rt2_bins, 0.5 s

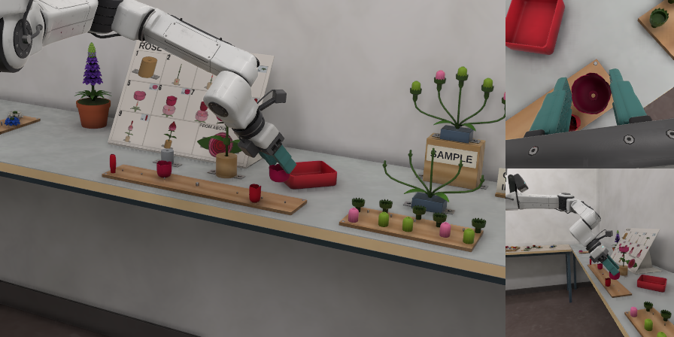R 752 -447 867, 49 -46 -74, -69 -72 0, 45. Camera -987 -633 1424, 94 13 -31, 15 -99 3

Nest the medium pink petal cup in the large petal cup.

0 197 163 175 128 128 136 133
